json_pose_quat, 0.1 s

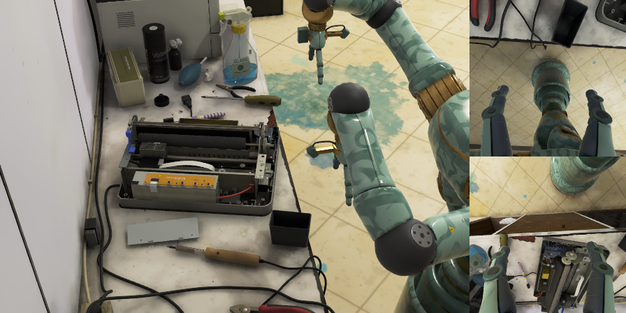R 334 -284 951, 0 0 -100, 0 100 0, 83, tips 0 -49 96, 0 49 97. L 354 55 921, 0 0 -100, 0 -100 0, 83, tips 0 50 96, 0 -49 97. Camera 616 927 1716, -6 -77 -63, -99 11 -4
{"right": {"position": [0.334, -0.284, 0.951], "rotation": [0.002, 0.002, -1.000, -0.002], "gripper": 0.083, "thumb": [0.000, -0.049, 0.096], "index": [0.000, 0.049, 0.097]}, "left": {"position": [0.354, 0.055, 0.921], "rotation": [0.002, -1.000, 0.000, 0.002], "gripper": 0.083, "thumb": [0.000, 0.050, 0.096], "index": [0.000, -0.049, 0.097]}}

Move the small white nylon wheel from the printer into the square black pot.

{"right": {"position": [0.363, -0.269, 0.944], "rotation": [0.000, 0.057, -0.998, 0.000], "gripper": 0.064, "thumb": [0.000, -0.037, 0.092], "index": [0.000, 0.037, 0.092]}, "left": {"position": [0.356, 0.089, 0.924], "rotation": [0.011, -1.000, -0.002, -0.007]}}
